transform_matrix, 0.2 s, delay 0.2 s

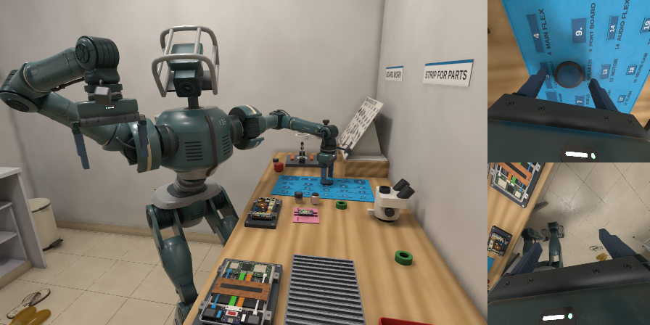R 337 -343 332, 0 0 -100, 0 -100 0, 110. L 214 538 32, 0 0 -100, 33 -94 0, 82. Base. Camera 977 -461 484, -78 55 -29, 59 81 -5
right matrix: 1.000 0.000 0.000 0.337 0.000 -1.000 0.000 -0.343 0.000 0.000 -1.000 0.332; gripper: 0.110
left matrix: 0.942 0.335 0.000 0.214 0.335 -0.942 -0.004 0.538 -0.001 0.003 -1.000 0.032; gripper: 0.082
base: 0.000 0.000 0.000

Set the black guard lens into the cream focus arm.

left matrix: 0.942 0.335 0.002 0.214 0.335 -0.942 -0.003 0.538 0.001 0.003 -1.000 0.016
